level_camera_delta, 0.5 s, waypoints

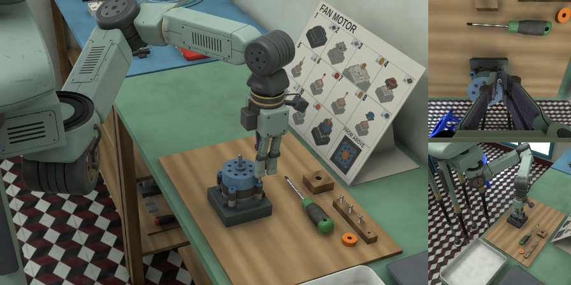R 99 737 1030, 0 100 0, 38 0 -92, 8. Base. Camera 864, 0 55 83, 100 0 0

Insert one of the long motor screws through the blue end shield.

R500500500500501500515 B499500500
